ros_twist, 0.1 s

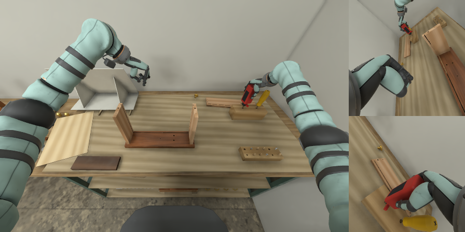R 660 -414 183, -1 -1 -100, 99 17 -1, 35, tips 12 15 104, 18 63 105, 4 64 105. L 565 130 308, -1 2 -100, -42 91 2, 0, tips 18 -37 68, 14 -40 105, 5 -36 62. Base. Head 0 42. Camera 115 1 583, 69 0 -72, 0 -100 0

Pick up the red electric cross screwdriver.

right_twist: {linear: {x: 0.002, y: 0.006, z: 0.011}, angular: {x: 0.00, y: 0.00, z: 0.00}}
right_gripper: {position: 0.021}
right_thumb: {thumb_x: 0.000, thumb_y: 0.000, thumb_z: 0.000}
right_index: {index_x: 0.000, index_y: 0.000, index_z: 0.000}
right_middle: {middle_x: 0.000, middle_y: 0.000, middle_z: 0.000}
left_twist: {linear: {x: 0.000, y: 0.000, z: 0.000}, angular: {x: 0.00, y: 0.00, z: 0.00}}
left_gripper: {position: 0.000}
left_thumb: {thumb_x: 0.000, thumb_y: 0.000, thumb_z: 0.000}
left_index: {index_x: 0.000, index_y: 0.000, index_z: 0.000}
left_middle: {middle_x: 0.000, middle_y: 0.000, middle_z: 0.000}
cmd_vel: {linear: {x: 0.000, y: 0.000}, angular: {z: 0.00}}
head: {pan: 0.00, tilt: 0.00}
